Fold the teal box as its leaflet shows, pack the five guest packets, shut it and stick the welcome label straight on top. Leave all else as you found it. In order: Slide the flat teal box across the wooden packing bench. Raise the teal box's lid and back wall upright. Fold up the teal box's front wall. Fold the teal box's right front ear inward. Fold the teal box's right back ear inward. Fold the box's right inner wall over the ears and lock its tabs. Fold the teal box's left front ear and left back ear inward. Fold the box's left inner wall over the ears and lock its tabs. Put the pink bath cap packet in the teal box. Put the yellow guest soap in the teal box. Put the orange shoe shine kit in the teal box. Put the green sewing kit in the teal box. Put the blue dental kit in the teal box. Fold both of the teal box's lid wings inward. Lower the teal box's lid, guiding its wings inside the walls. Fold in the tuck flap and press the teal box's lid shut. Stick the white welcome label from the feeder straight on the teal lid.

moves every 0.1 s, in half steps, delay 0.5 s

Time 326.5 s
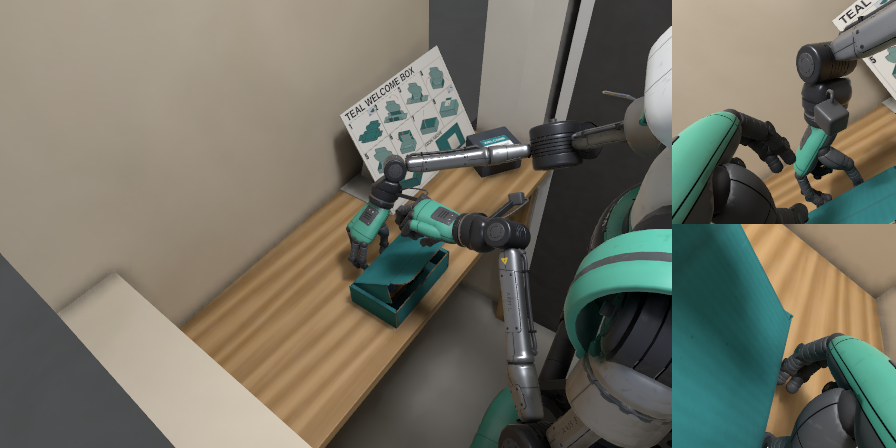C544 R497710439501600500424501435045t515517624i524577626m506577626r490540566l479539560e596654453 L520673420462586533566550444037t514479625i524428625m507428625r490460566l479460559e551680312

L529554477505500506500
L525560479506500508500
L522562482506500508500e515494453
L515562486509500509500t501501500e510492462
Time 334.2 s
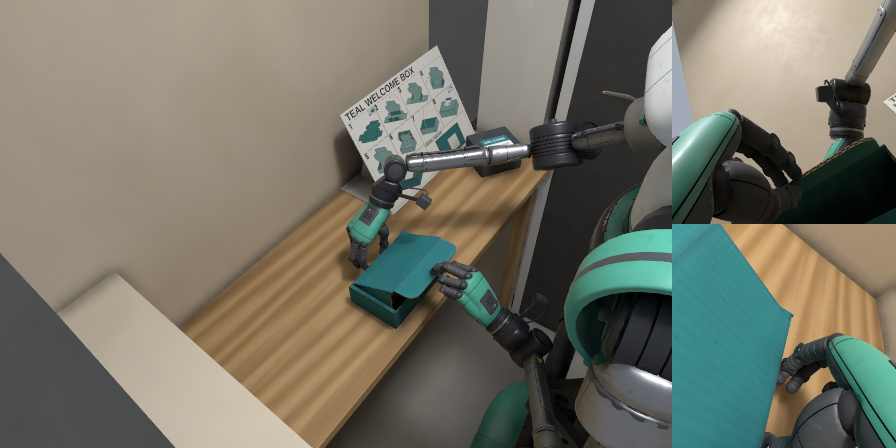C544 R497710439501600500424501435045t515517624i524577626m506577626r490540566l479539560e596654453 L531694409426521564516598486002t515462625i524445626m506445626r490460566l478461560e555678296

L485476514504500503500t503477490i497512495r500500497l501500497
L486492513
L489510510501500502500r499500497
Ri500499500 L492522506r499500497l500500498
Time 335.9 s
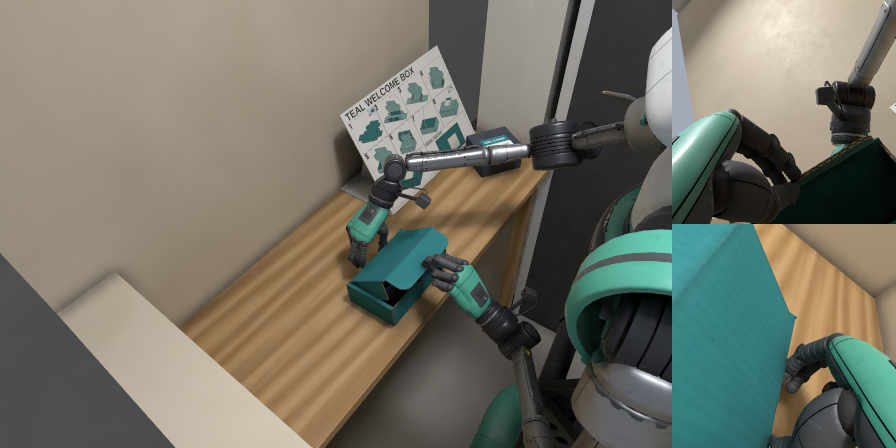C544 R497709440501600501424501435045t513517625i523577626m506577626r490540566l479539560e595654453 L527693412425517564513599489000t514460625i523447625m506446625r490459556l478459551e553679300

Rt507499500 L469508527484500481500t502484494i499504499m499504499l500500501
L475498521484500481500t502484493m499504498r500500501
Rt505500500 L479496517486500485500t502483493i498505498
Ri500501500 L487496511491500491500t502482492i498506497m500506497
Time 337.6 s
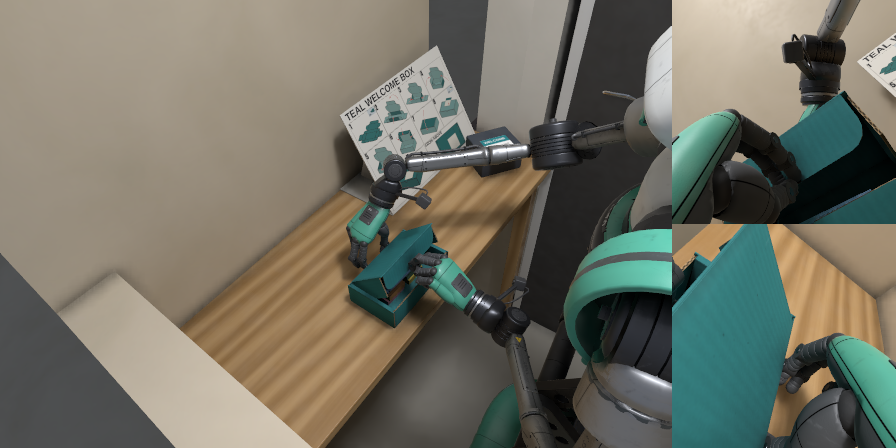C544 R497710439501600500424501434046t516516624i524577626m506577626r490540566l479539560e596654453 L522699417432543559533590472000t515458622i524445624m506444624r490459559l478460553e555679299

Rt499500500 L495458504480500477500t501499501i499504500m501501500
L492462506483500479500
L494468505485500483500t500499500
Rt499499500 L497480504489500487500
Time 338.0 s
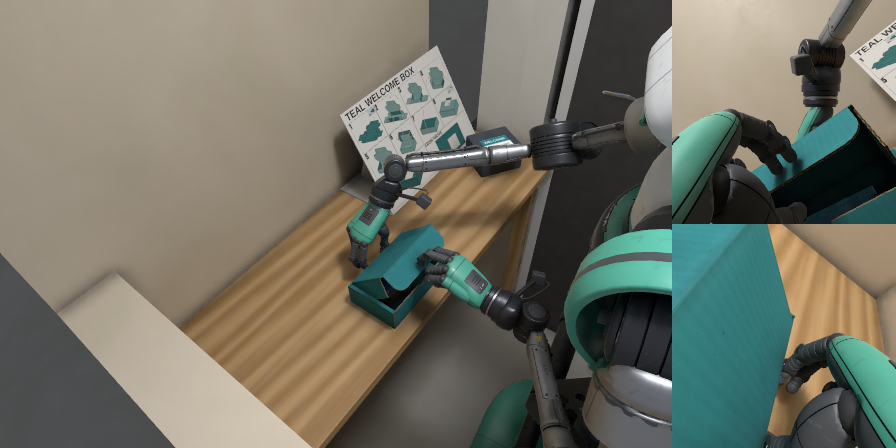C544 R497710439501600500424501434045t517517624i524577626m506577626r490540566l479539560e596654453 L528694412437556554542583463037t514478624i525425626m506428626r490460564l478461559e559678291

L499490503
hold
hold
L484498512493500495500
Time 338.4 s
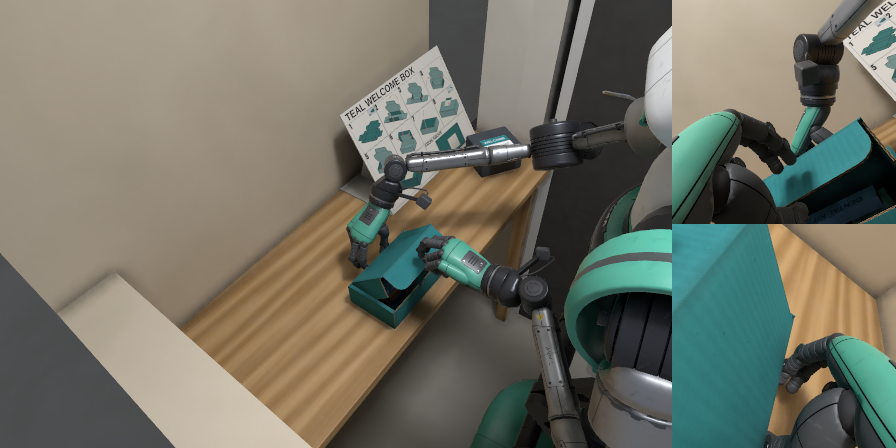C544 R497710439501600500424501435044t516518624i524577626m506577626r490540566l479539560e596654453 L528686412447572546554570453035t515478625i524429626m507429626r490460566l478461560e562679292

L469498524488500488500
L460502533486502485500
L464510531488502486500
L475522521490500489500
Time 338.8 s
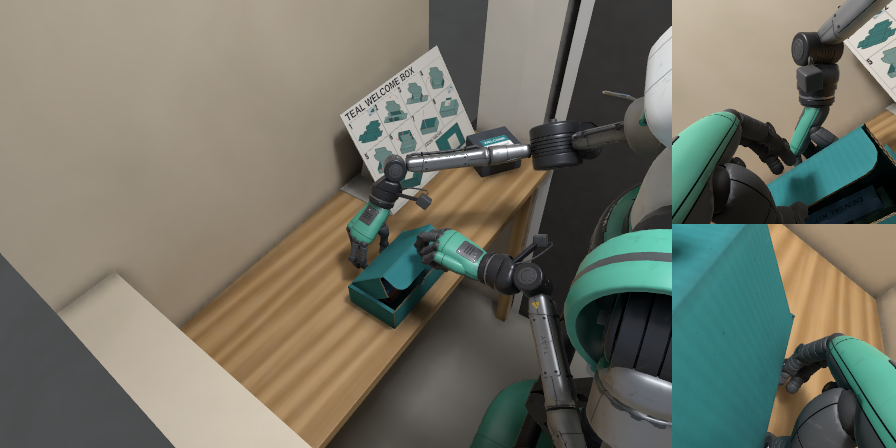C544 R497710439501600500424501435045t515517624i524577626m506577626r490540566l479539560e596654453 L527684412452577542558564450034t515477625i524429625m507429626r490460566l478461560e562679295

L486532512494500492500
L492540506
L492540506e496498497
L494542505504500503500e498498492
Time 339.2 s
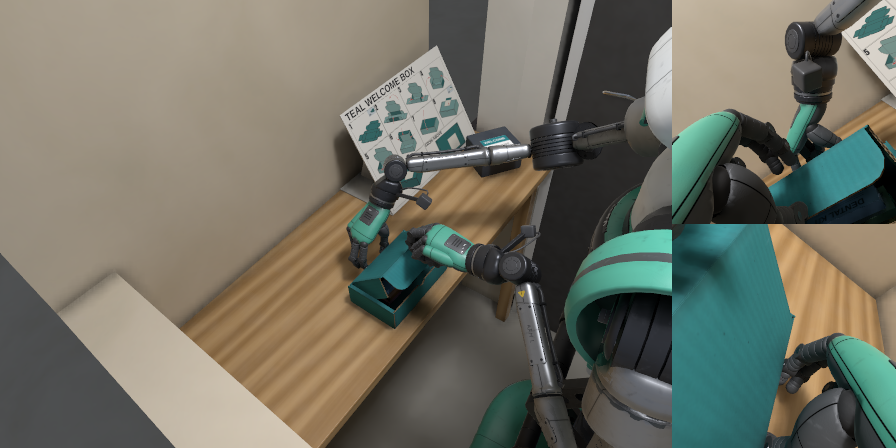C544 R497710439501600500424501435045t515517624i524577626m506577626r490540566l479539560e596654453 L522685416458583536562556445034t515477625i524429625m507429626r490460566l478461560e558681303

L495540504505500506500
L498538501
L502530499t501498499
Rt501500500
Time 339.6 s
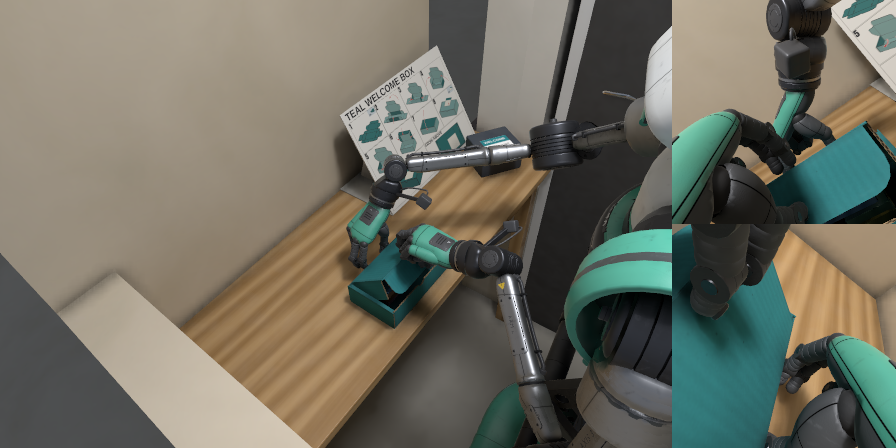C544 R497710439501600501424501435045t515517624i524577626m506577626r490540566l479539560e596654453 L519690419462586533565550443034t515478625i524429625m507429626r490460566l478461560e558681305

Ri501500499 L500508500
L498502501
Lt501496500
Lt500498500i500501500m500501500
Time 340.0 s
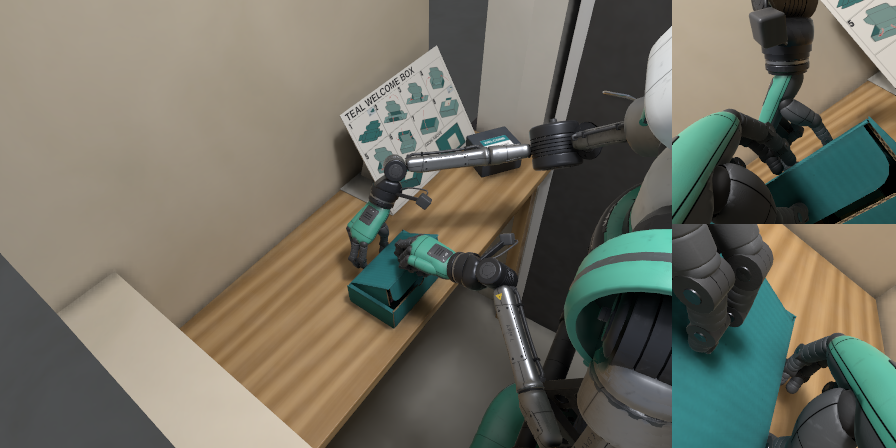C544 R497710439501600500424501435045t514517624i523577626m506577626r490540566l479539560e596654453 L518699419460585535563553444035t515479625i524429625m507429626r490460566l478461560e558681303

L500500500496500497500t500494499i500503499m500503499r500500499l501500499
L500500500491500491500t501492499i500504499m500504499r500500497l501500497
L500502500485500483500
Ri500501501 L503504496480500477500r500500497
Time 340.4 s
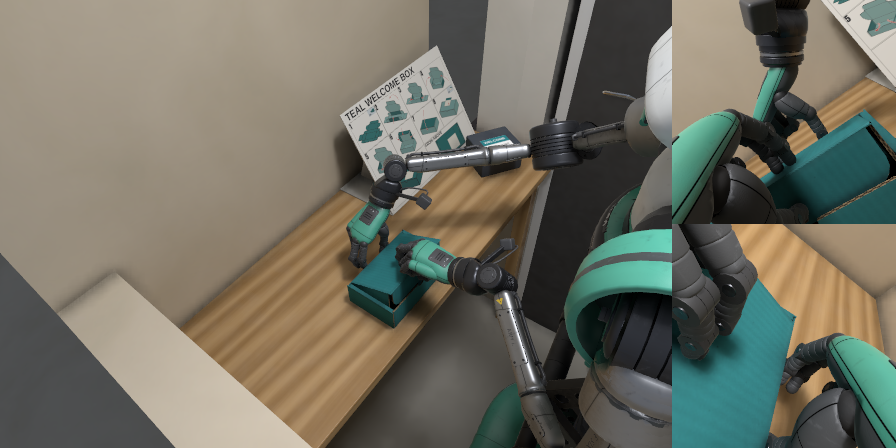C544 R497710439501600500424501435045t515517624i524576625m506577626r490540566l479539560e596654453 L518700419460585535563553444036t515479624i524429625m507429626r490460566l478461560e559681303

Rt501499500 L505504496475500472500t500494499m499504499r500500497l500500498
L505504496474500470500l500500498
L505506497474500470500r500499497l500500498
Ri500499500 L505508496474500470500t500499500l500499498e481498543
Rt500501500 L504508498474502470500t500501500i500498500m500501500r500499500l500499499e470494544
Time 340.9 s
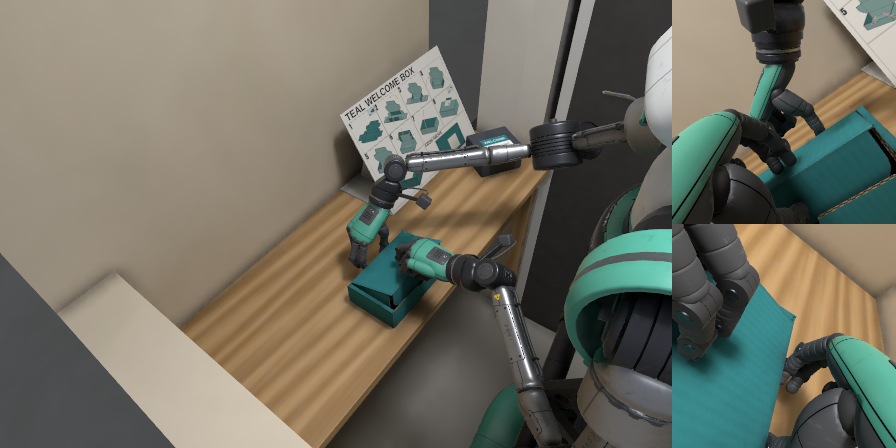C544 R497710439501600500424501435045t515517624i524576625m506577626r490540566l479539560e596654453 L519700419465588531566547441033t515478624i524431625m507429625r490460563l479461558e558681305

L504510498474502470500t500505501i500496501m501497501r500501504l500500502e459488543
L502510499476500474500r500501504e454484538
L502508499480500478500e454482529
L500506500487500486500r500500502l500500502e464486518
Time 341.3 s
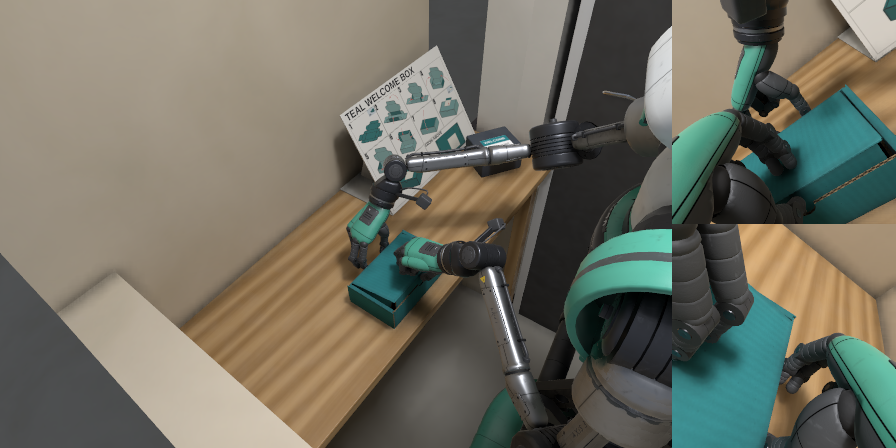C544 R497710439501600500424501435046t515516624i524578626m506577626r490540566l479539560e596654453 L520702418483597515573523436027t515473623i524433625m506430625r490460560l479461555e555681312

L499504498494500492500r500500502
Ll500500502
Li500501500m500501500r500500502
hold
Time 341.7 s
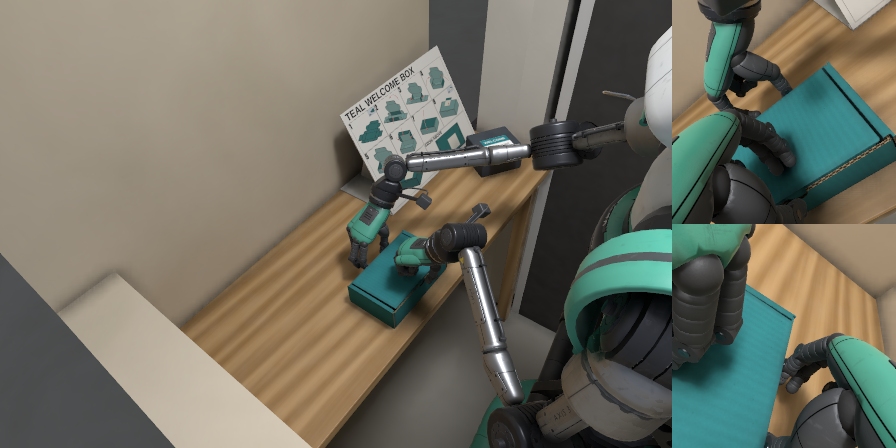C544 R497710439501600501424501435045t515517624i524577626m506577626r490540566l479539560e596654453 L522704416504600496575494434033t515476624i524429625m507429625r490460563l478460556e546678321

Ll501500501
hold
R501496502t500503500i500496500m500496500 L500498500
R502472508502506504500t500505500i500494500m500494500 L499490498501502502500i500501500
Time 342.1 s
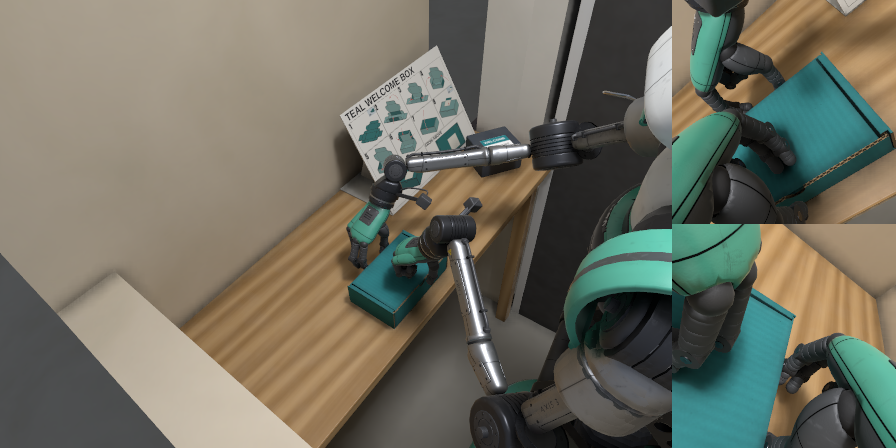C544 R497710439501600500424501435045t515517624i524577626m506577626r490540566l479539560e596654453 L522704416509599492574488434034t515477624i524429625m507429625r490460565l478460558e543677322

R503448516503512510500i500494500 L496478500502504504500
R514436524503520516500t499504500i500496500m500496500 L494468501502506504500
R526442530503526519500m500497499 L494466501504506503500
R536458533503532521500t500512498i499493499m500493498r500500498l500500498 L494468501504506503500
R544474534503534523500t500501500i500499500m500498500r500500501l501500500 L493470499501506502500
R549486532503532523500t500499500m500501500r500500501 L487478500501508502500
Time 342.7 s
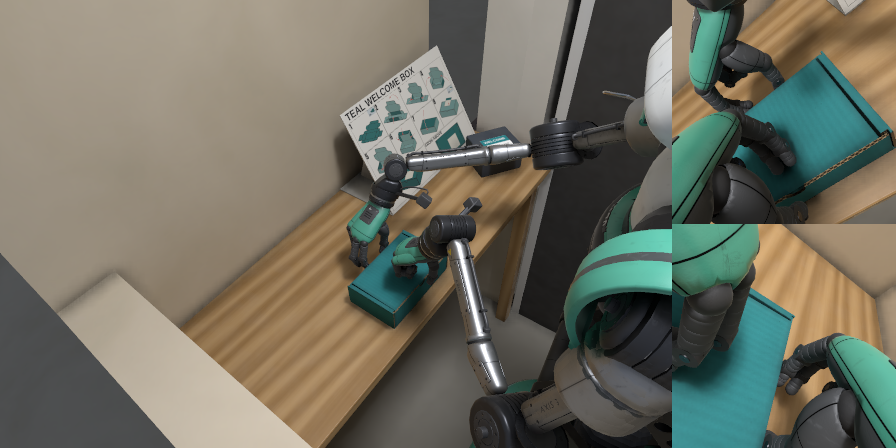C544 R497708440500600501424501435040t516519624i524573626m506574626r490540566l479539560e597654454 L522704416509599492574488434033t515477624i524429625m507429625r490460566l479460560e543677322

R549488532503532525500t500496501m500503501l500500501 L481486503501514502500
R549490532505534524500 L473492504503520501500
R551492531504534522500i500501500 L466490503503526501500
R553494532504534522500 L461488502503528501500
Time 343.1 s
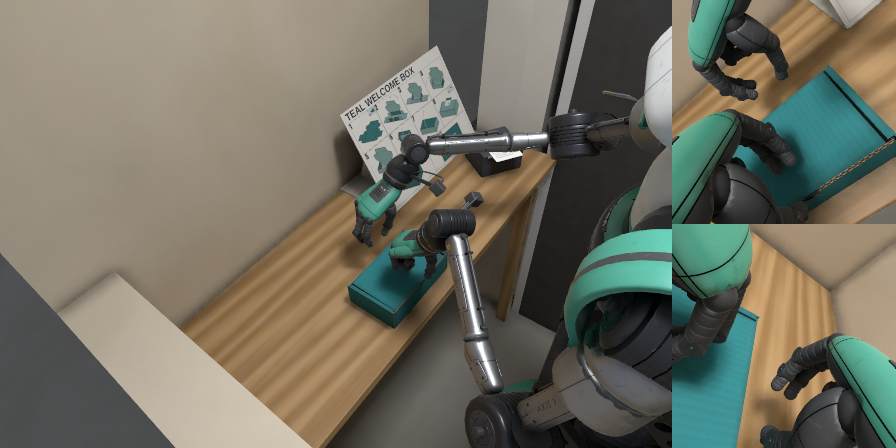C544 R501696445488599504414492449029t515525624i524569626m506568625r490540565l479539559e610655461 L520698416506600494571491431033t515477624i524430625m507429625r490460566l479460560e541677322

R557494530505534524500 L461488502502530499500
R562496530505534524500 L460486504503530501500
R568498529505534524500 L462488503503530501500
R575502530504534522500 L462488503503530501500
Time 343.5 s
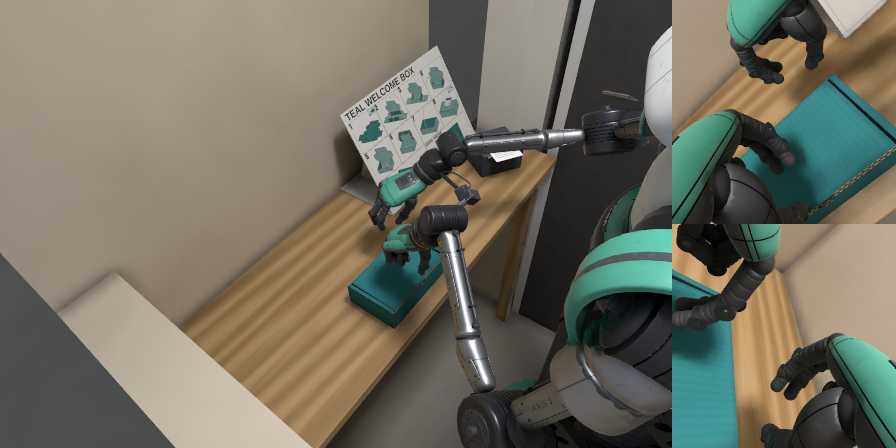C544 R511693453471595512407475472030t515524624i524569626m506569625r490540566l479539560e633658463 L516694417505600494563492423033t515477624i524430625m507429625r490460566l479460560e537674322

R581504529504534522500 L466490503503530501500
R584508530505534524500 L468492502503528501500
R587510528507534523500 L472494502503528501500
R590510529506536522500 L475496503502530499500
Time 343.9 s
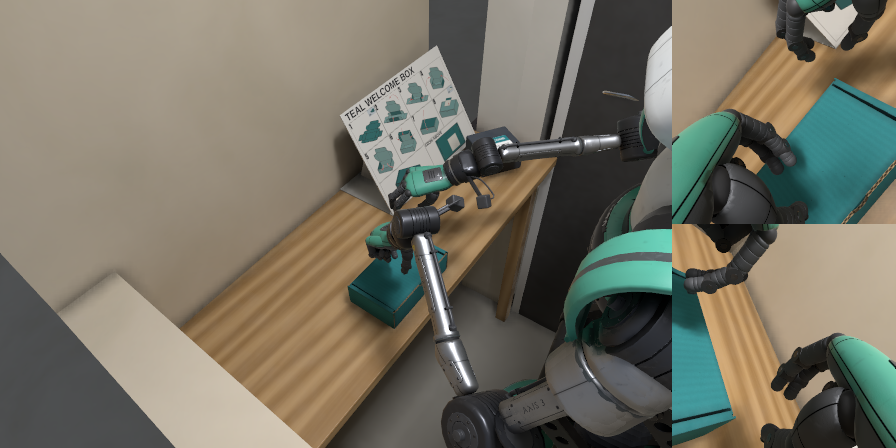C544 R521692458461590521408462490030t515524625i524569626m506569625r490540566l479539560e646660459 L509692417504600494548493413033t515477624i524430625m507429625r490460566l479460560e532672321

R591510531506536522500 L478498504503530501500
R589512532504536522500 L479500503503530501500
R590514529504536522500 L483500502503530501500
R590514534504536522500 L486502503502530499500
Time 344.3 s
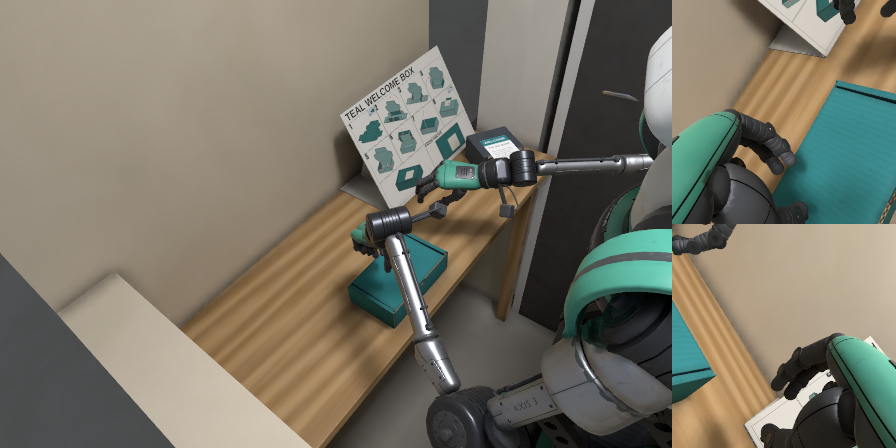C544 R536691464452581532416447509030t515524625i524569626m506569625r490540566l479539560e665666443 L502690418502600495529495404033t515477624i524430625m507429625r490460566l479460560e527668320

R590516538506534522500 L486502503502528499500
R586520544504530518500 L488504503502528499500
R580524550503526514500 L487504504503530501500
R573522553503522514500e470502470 L488504503503530501500
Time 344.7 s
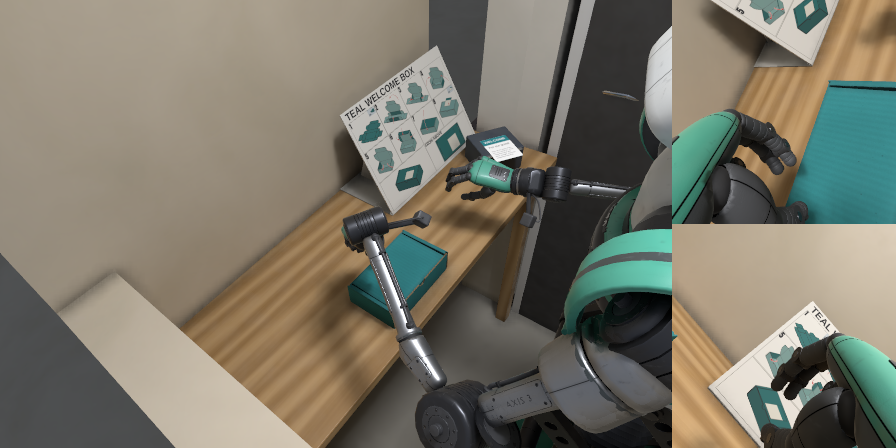C544 R553692470448572546430433525030t515524625i524569626m506569625r490540566l479539560e675670412 L497690419500600496508496400033t515477624i524430625m507429625r490460566l479460560e523665321

R569520553503520514500e481506489 L488502503502530499500
R569520553502520513500e487508502 L490502503502528499500
R566520552502520513500e491510509 L490504503502526499500
R563518551503518512500e495508513 L490502503502522499500
